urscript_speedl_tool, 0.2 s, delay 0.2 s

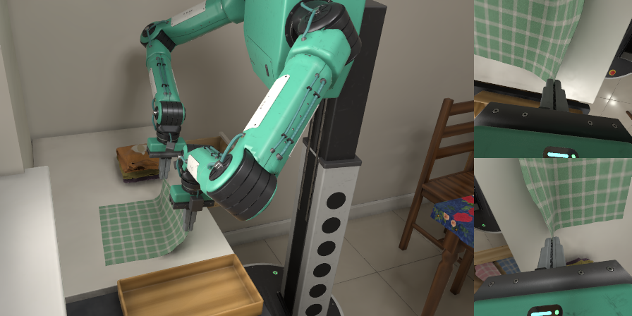R -181 759 1226, -10 99 -4, -92 -11 -37, 2. L -82 772 993, -10 99 -4, 92 11 37, 2. Base. Camera 1633, 3 49 87, 100 -7 0

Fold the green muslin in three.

speedl(in_tool([-0.004, 0.050, 0.013, 0.20, 0.02, 0.05]), a=5) # right
rq_move(254) # right
speedl(in_tool([0.001, -0.061, 0.011, -0.23, -0.01, 0.04]), a=5) # left
rq_move(253) # left
set_base([0.000, 0.000, 0.00])
